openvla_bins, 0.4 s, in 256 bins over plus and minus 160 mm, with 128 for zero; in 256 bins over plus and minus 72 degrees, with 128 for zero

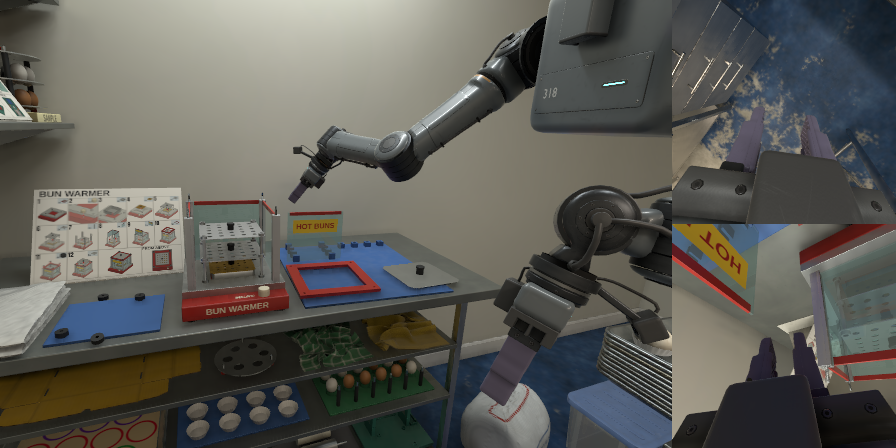R -142 -91 1228, -63 72 30, -4 36 -93, 22. L 194 185 425, -38 90 19, 58 8 81, 42. Base. Camera 482, 5 -97 -25

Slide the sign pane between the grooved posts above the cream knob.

157 141 157 123 105 93 59 128 128 128 128 128 128 113 128 128 128
